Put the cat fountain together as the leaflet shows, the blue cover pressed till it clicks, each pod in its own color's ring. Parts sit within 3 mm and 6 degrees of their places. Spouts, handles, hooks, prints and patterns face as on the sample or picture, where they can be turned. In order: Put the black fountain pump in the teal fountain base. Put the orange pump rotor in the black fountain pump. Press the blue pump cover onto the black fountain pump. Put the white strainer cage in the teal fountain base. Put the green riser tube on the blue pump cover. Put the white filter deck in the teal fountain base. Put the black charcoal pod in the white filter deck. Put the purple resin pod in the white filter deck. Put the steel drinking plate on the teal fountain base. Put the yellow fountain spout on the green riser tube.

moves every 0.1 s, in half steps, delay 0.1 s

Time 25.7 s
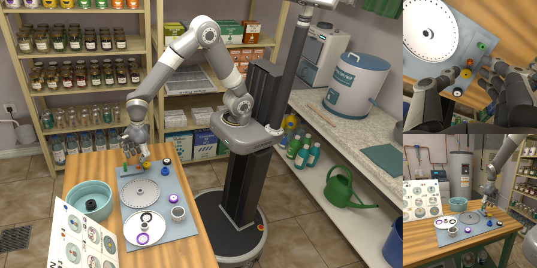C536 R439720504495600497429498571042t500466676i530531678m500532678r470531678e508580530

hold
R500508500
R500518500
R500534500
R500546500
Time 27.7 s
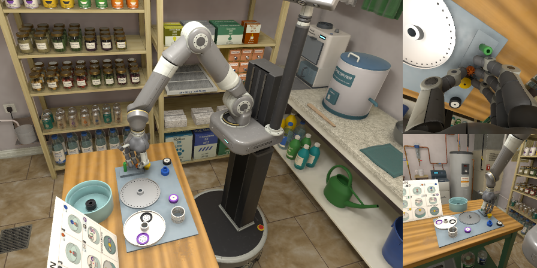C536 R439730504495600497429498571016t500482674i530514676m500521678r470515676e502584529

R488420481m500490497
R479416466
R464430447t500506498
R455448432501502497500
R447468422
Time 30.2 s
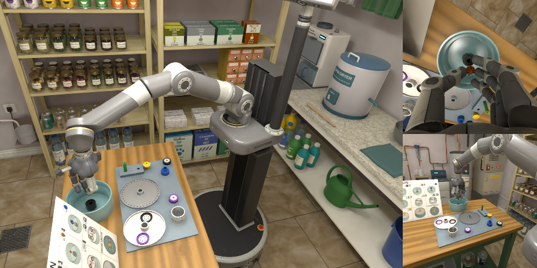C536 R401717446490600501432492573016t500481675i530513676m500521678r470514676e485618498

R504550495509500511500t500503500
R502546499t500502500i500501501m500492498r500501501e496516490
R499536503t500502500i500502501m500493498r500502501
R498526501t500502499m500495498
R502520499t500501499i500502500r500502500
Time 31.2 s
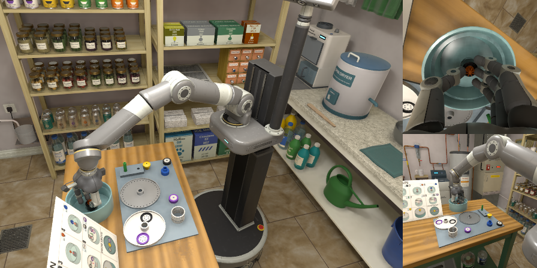C536 R401732446486599505432486572018t500479676i530517677m500520678r470517677e485623494

R497502502t500498501i500502500m500502500r500502500
R498502504t500496500i500504500m500503500r500504500
R498502504t500495500i500505500m500504500r500505500
Rt500493500i500508500m500505500r500508500
Rt500493500
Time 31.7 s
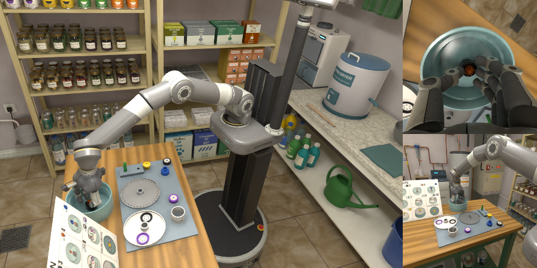C536 R401732446486599505432487572026t500474676i530521677m500524678r470521677e484623494

Rt500494500
R500498500t500496500i500502501r500502501
R500488500t500499500
R502474499t500502500
R507452503
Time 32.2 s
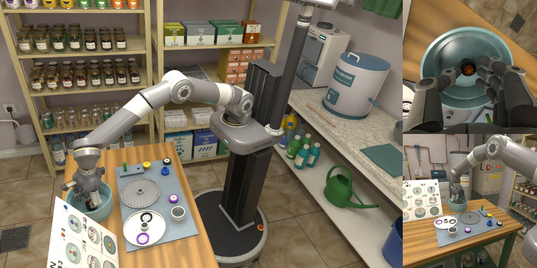C536 R401730446486599505432486572034t500469676i530526678m500526678r470526678e485622495

R515436512500502500500
R535434530499506498500
R558442547497508499500t500496500i500505500m500504500r500505500
R572458559497510499500t500495500i500506500m500506500r500506500
R580474563498512497500m500505500
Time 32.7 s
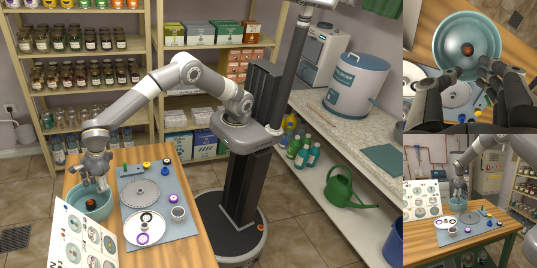C536 R412714456486599504437488576037t500469676i530529678m500529678r470529678e496601502

R581488565498514497500
R583496564498514497500
R584500566499512498500
R583504564499512498500
R581508565498514497500
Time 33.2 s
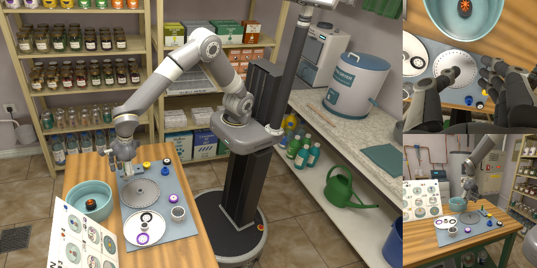C536 R436713474487599503446491584042t500466676i530532678m500532678r470532678e511584513

R581508565498514497500e543462546
R582508567496512498500e545464545
R582510567497512499500e547466541
R583512564499512498500e546472540
R579512562498512497500e544476536
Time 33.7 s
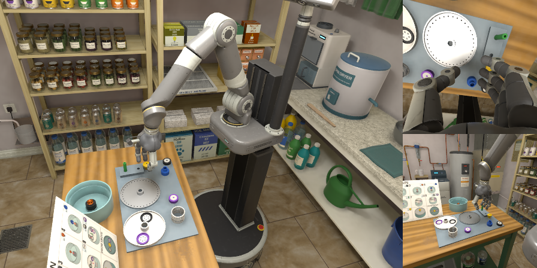C536 R459716492488599501457494590042t500466676i530532678m500532678r470532678e524574525

R568514556498512497500
R556516545499510498500
R537516529500506500500
R520512516
R507508507
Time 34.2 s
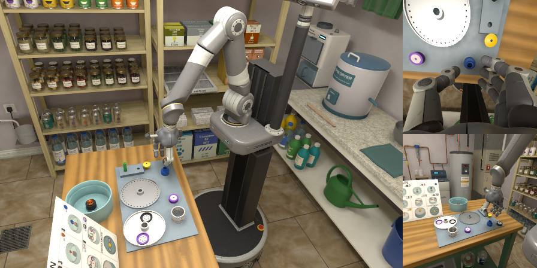C536 R472720503488599500464496593042t500466676i530532678m500532678r470532678e531571531

hold
R500500500
hold
R500502500
R500508500
R499518498
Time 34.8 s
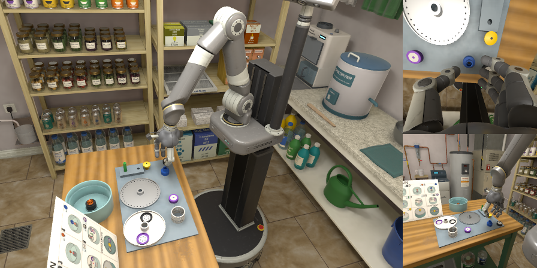C536 R472720503489599500464496593042t500466676i530532678m500532678r470532678e530571530

R499534498
R500548500
R500550500
R500542500t500504500i500495500m500495500r500495500
R500530500t500512500i500487500m500488500r500487500
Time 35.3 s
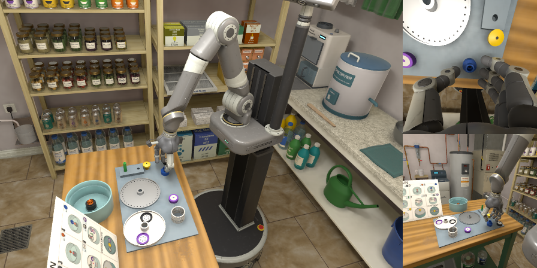C536 R472731503489599500464496593042t500466676i530532678m500532678r470532678e521576523

R500518500i500487500m500488500r500487500
R501510502t500511500i500494500m500494500r500494500
Rt500505500i500495499m500495499r500495499
Rt500503499m500497499
Rt500511495i500492497m500491497r500492497
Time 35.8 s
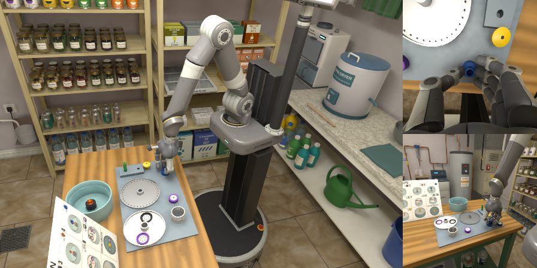C536 R472735503489599500464496593021t500478676i530519678m500522679r470519678e519577521

Rt500520491i500489496m500486495r500489496
Rt500521491i500490496r500490496
R500500500i500493497m500483494r500493497
R500492500t500514494i500496499m500480493r500496499
R497478499t500511496i500499500r500499500
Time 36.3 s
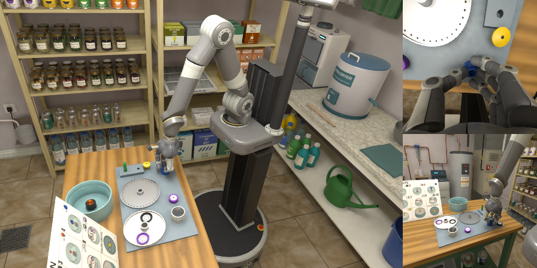C536 R472735503489599500464496593017t500485673i530507674m500525679r470507674e520577522

R489458490t500508498i500501502m500483495r500501502
R476444480t500506499i500502502r500502502
R454440465t500504499i500503502m500486496r500503502
R439446451t500502499i500504501m500487496r500504501
R429458443t500500499i500504502m500489497
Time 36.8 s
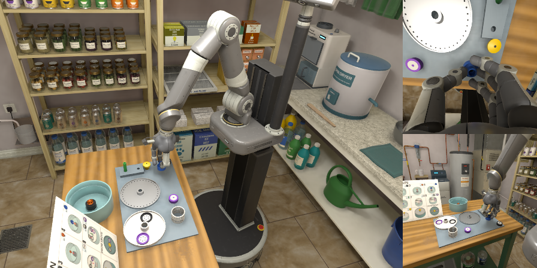C536 R465721497488599500464496593018t500483675i530509676m500524679r470509676e525574525

R424470439500498500500t500499500i500504501m500490497r500504501
R423478437t500499500i500503501m500492497r500503501
R421482438m500492497
R420486437t500504499m500491497e451532471
R420490437498498501500t500508498i500498500m500490497r500499500
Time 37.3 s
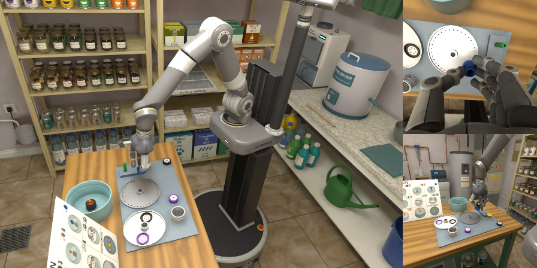C536 R443714480489599500463496593019t500479675i530514677m500521679r470513677e514581516

R420492439t500510497i500497499r500497499
R420494437t500509497m500489496
R420494437499498503500t500507498
R420494437t500504499i500501501m500490497r500501501
R421496438498498501500t500502500i500502501r500502501
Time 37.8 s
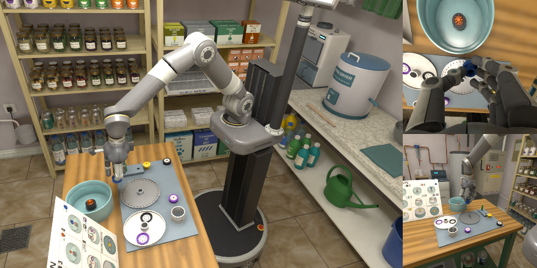C536 R421712462489599500462496592018t500481675i530511676m500522679r470511676e500595506

R424498439t500501500m500491497r500503501
R433502445t500501500i500502501m500493498
R444504455499498503500
R461508472t500501499i500502500m500494498
R479508485i500502500r500501500
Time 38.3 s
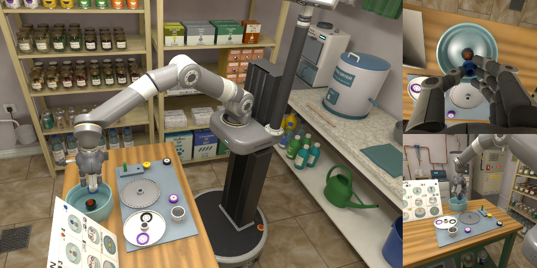C536 R402712448489599500460495592019t500479676i530514678m500521679r470514677e489613498

R491504494
Rt500502499
Rt500505499i500499500m500493498r500499500
Rt500508497i500497499m500492497r500497499
R500502500t500510497i500496499m500491497
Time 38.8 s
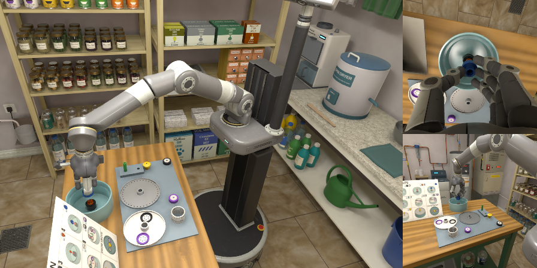C536 R401713446488599500460496592019t500479676i530515678m500521679r470514677e488614497

R500510500502500499500t500508497
R499520498503500498500t500506498i500499499m500491497
R499536498505500497500t500504499i500501500m500491497r500500501
R499548498505500497500t500502500m500492498r500501501
R499544498i500502501r500502501
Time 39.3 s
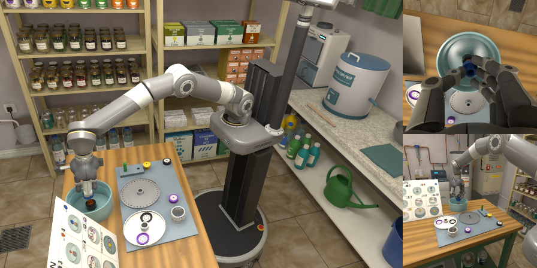C536 R401720446490599503460494592018t500480675i530512676m500522679r470512677e486620495

R500534500t500501500i500502501
R501526502m500493498
R500522500m500494498r500501500
R499520498t500501499i500501500r500501500
R500520500m500495498
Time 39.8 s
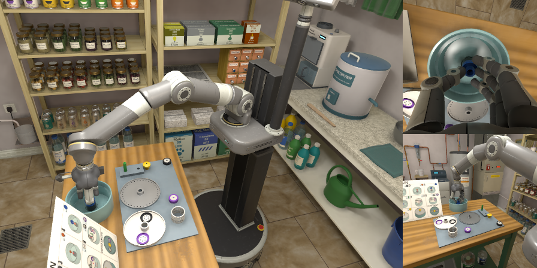C536 R400728446490599503460493592019t500479676i530514677m500522679r470514677e485624494

R500528500
R500536500t500503499m500494498
R501542502t500506499i500498500m500491499r500498500
R501546502t500511497i500495499m500488498r500495499
Rt500517494i500492497m500484496r500492497
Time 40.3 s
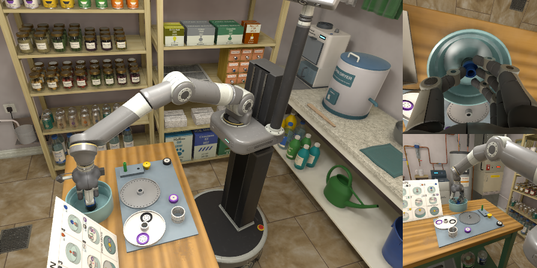C536 R401728446489599503460493592020t500480674i530514677m500523678r470514677e485624493

hold
Rt500514495i500497499m500484497r500497499
Rt500512496m500484497
Rt500509497i500502501m500485497r500502501
R498548504t500508498i500502501m500486498r500502501
R499552506t500507498i500503501r500503501
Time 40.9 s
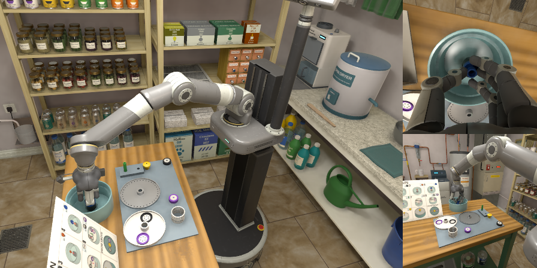C536 R401729445489599503461492592019t500483674i530508676m500525678r470508676e485625493

R499552506t500506499
Rm500487498
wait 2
R497548507t500505499i500502500m500488498r500502500
R497542507t500498500i500508501m500493499r500508501
R496534509t500491502i500514502m500499500r500514502
